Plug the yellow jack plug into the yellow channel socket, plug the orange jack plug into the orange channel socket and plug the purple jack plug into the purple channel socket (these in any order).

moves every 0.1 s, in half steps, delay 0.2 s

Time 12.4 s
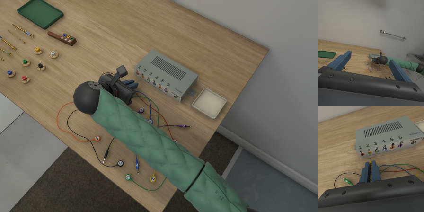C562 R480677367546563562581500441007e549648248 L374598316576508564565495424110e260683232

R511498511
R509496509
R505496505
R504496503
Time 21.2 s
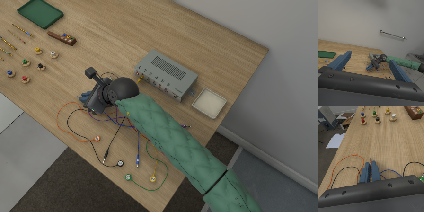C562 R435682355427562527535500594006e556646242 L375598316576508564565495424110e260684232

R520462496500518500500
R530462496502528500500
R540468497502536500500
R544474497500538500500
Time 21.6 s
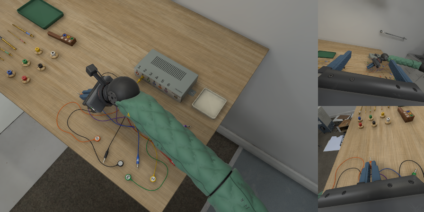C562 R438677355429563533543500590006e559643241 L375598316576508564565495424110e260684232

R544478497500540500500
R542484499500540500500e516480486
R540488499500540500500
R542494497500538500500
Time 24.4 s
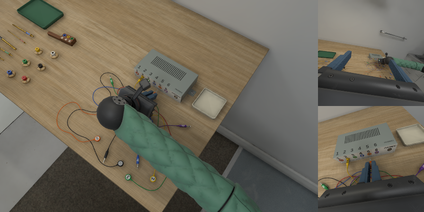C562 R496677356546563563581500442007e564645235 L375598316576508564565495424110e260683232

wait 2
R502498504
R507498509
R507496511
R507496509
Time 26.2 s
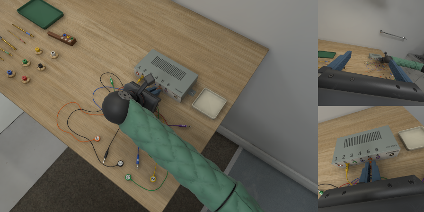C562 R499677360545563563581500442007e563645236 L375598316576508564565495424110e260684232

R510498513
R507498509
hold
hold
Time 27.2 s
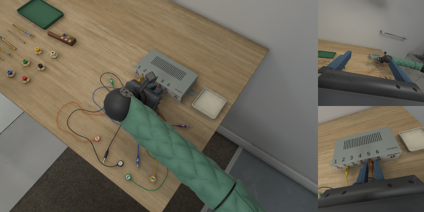C562 R500677362546563563581500441017e563645236 L375598316576508564565495424110e260684232

hold
hold
hold
R498490496
R495480493
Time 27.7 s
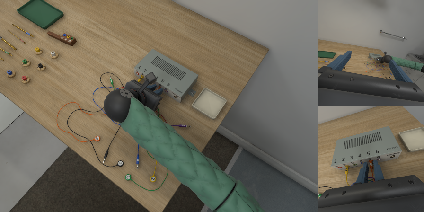C562 R500677362546563563581500441017e563645236 L375598316576508564565495424110e260683232

R494468485500504500500
R495464478500508500504
R501466472500516500500
R506472467500526500500e484492520
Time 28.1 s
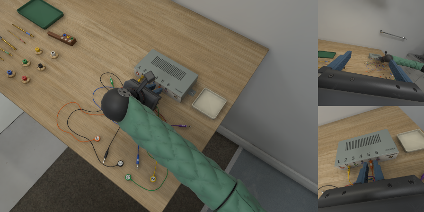C562 R499673360547563562580500440017e563644236 L375598316576508564565495424110e260683232

R512480464500534500500e483484524
R513482462500536500500e483474526
R515488462498538500500e485468526
R515490460498538500500e485464526
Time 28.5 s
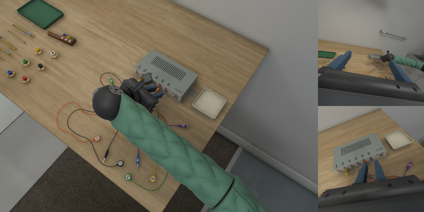C562 R501669354556563554569500428021e562642238 L375598316576508564565495424110e260684232

R515494460500538500500e481472527
R515498462500538500500e484484520
R514500464498534500500e486474520
R512500466498532500500e489434524
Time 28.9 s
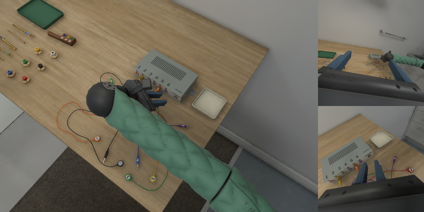C562 R504667346569563535545500411021e561634242 L375598316576508564565495424110e260684232

R512500466500532500500e485402528
R514504464500534500500e481396527 Le504502501
R513510462500536502500e477410525 Le504504501
R514516464500536502500e475434523
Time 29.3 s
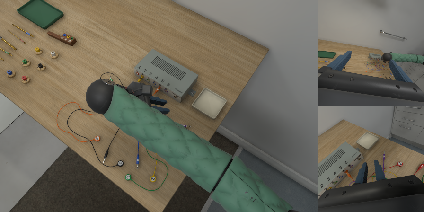C562 R507669339576563518523500403021e560621245 L375598316576508565565495424110e260683232

R512516468498530502500e478456519
R509510477498522502500e478476519
R504504485500514500500e484490514
R501502492500506500500e487502512
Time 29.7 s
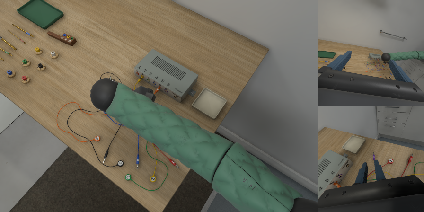C562 R510672332578563500499500400021e557605248 L375598316576508564565495424110e260683232

hold
R500496498
hold
R506500499e489498509
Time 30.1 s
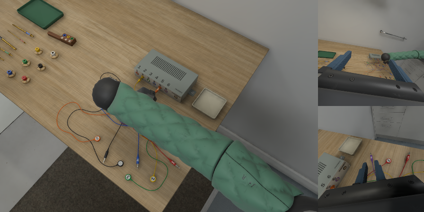C562 R510673331577563496495500400021e556603248 L375598316576508564565495424110e260683232

R518508498e493484505
R532516496e496472500
R545524492e498468498
R543528493e503488496
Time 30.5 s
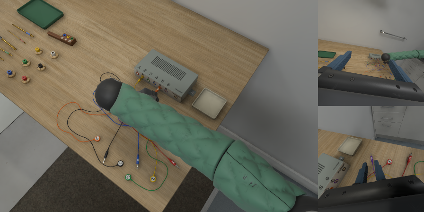C562 R513675331577563496495500400021e556601248 L375598316576508564565495424110e260684233

R532526496e502510500
R518522498500498500500e495516507
R508516499
R502506498
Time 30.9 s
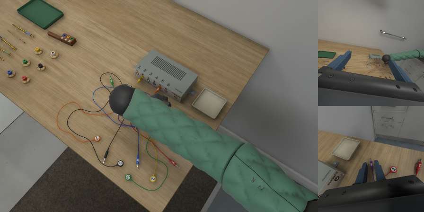C562 R520680330577563496495500400021e558597246 L375598315576508565565495424110e260683232

hold
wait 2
R502500498500500502479
hold
hold
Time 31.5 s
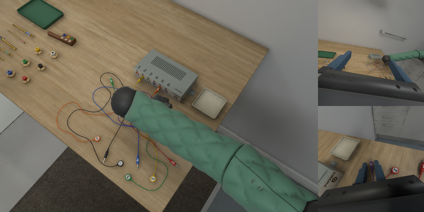C562 R521682330578563497496500400021e558598246 L375598316576508564565495424110e260684233

hold
hold
hold
R500496496
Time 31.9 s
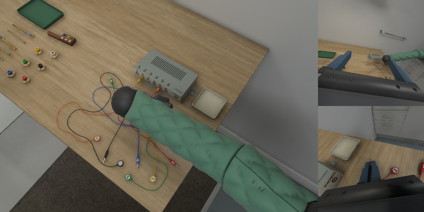C562 R521682330577564497496500400007e558598245 L375598316576508564565495424110e260684233

R500488498
R496474500500494500500
R489458507500486500500
R479454513500476500500
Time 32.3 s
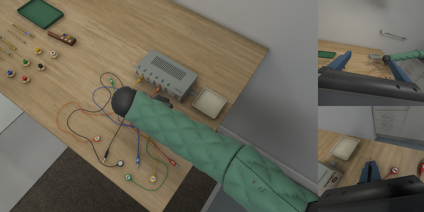C562 R521681330577564497496500400007e559598245 L375598316576508564565495424110e260684233

R472458520500468498500
R471470524500464498500
R469482526500462500500e493484505
R469490524500460502500
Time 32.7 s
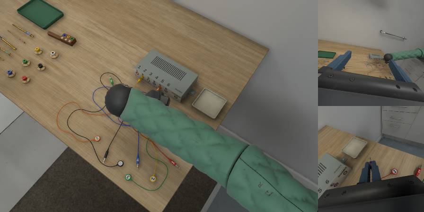C562 R517673333577563509512500401007e559593244 L375598315576508564565495424110e260684233

R467494524502458500500
R469496524502460500500
R467498526500460500500
R467498524500460500500e500498500
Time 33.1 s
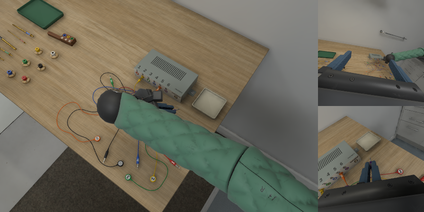C562 R511671339571563530539500408007e560590243 L375598316576508564565495424110e260684232

R469498524500460500500e502496498
R469502524500460502500e502500498
R471508524500462502500
R479514525502468500500
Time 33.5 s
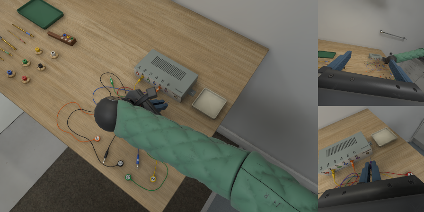C562 R504671345560563549564499423007e561589241 L375598316576508564565495424110e260683232

R493518527502478500500
R505518524500488500500
R508514517
R507506509
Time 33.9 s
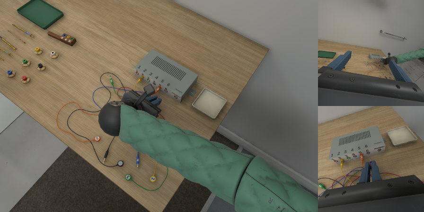C562 R500675350547563562580500440007e562590240 L375598316576508564565495424110e260684232

R502500504
hold
hold
hold
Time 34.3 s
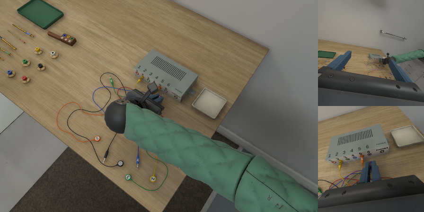C562 R501677353546563562581499441007e562592240 L375598316576508564565495424110e260684232

R504498503
R509498509500498500500
R509498511
R509496511
R507496507
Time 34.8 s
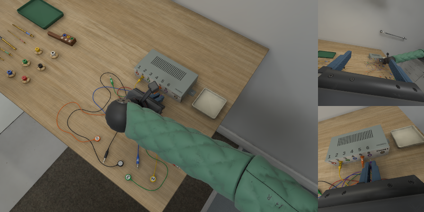C562 R502677354545563563581499442007e562592240 L375598316576508564565495424110e260684232

R505496505e489500511
hold
hold
hold
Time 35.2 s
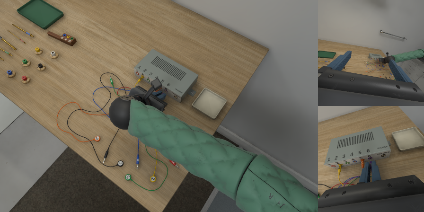C562 R504677356545563563581500442007e562592240 L375598316576508564565495424110e260684232

R502496504
R507496507
R509498509
R509498511
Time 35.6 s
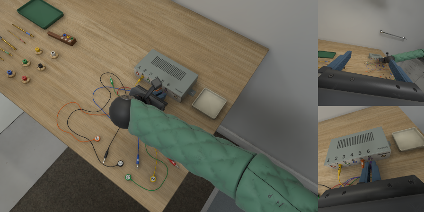C562 R504677357545564563581499442007e562591240 L375598316576508564565495424110e260684233

R509496511
R510496513
R510498513
hold
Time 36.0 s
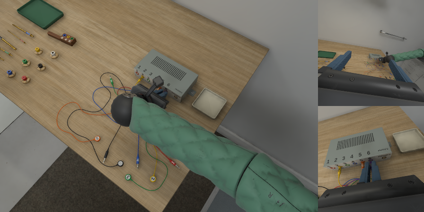C562 R505677358545564562582499442007e562592240 L374598315576508564565495424110e260684232

hold
R502498502
R500498498502500500510
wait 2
R500496496
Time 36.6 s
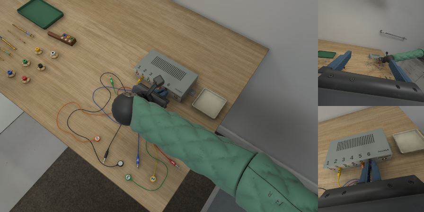C562 R505677358545564562581499442007e562592240 L375598316576508564565495424110e260684233

hold
hold
hold
hold
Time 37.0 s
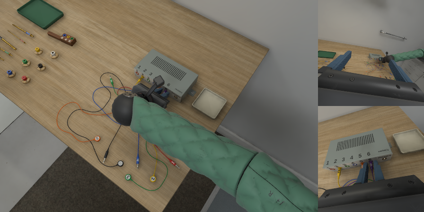C562 R505677358545564563581499442017e562592240 L375598316576508564565495424110e260684233

R498490496
R495480493
R490464483e494486503
R483452476502500500540e498480498
R474440465500500500540e498474496
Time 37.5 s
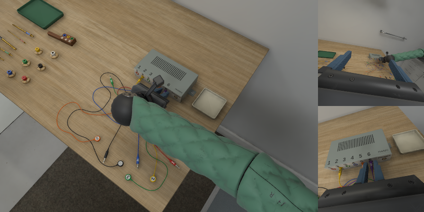C562 R505676358545564563581499442017e563591240 L375598316576508564565495424110e260684232

R468432456500500500540e499474494
R464428450500500500540e499470492
R468436452500500500540
R475450463500502500533
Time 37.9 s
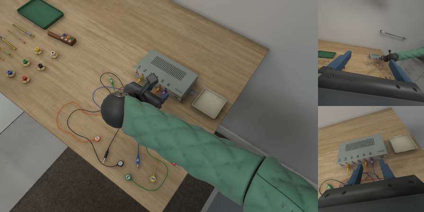C562 R500664351545563563582500442057e564585237 L375598316576508564565495424110e260684232

R483466476
R491482489
hold
hold
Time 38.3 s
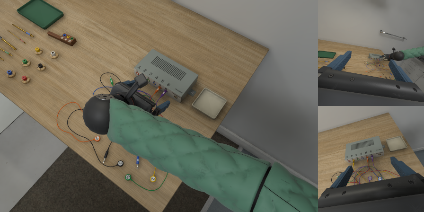C562 R494654344545563563581500442110e565581234 L375598315576508564565495424110e260684232

hold
hold
hold
hold
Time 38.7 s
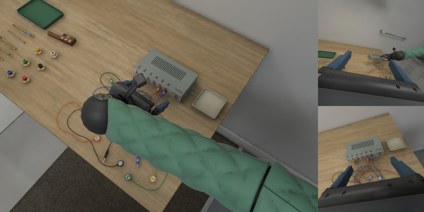C562 R494654343545563563581500442110e565581234 L375598316576508564565495424110e260684233

hold
hold
hold
hold
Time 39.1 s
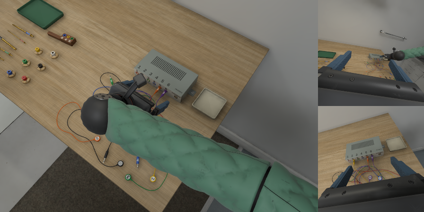C562 R494653343545563563581500442110e565581234 L375598316576508564565495424110e260684232

done
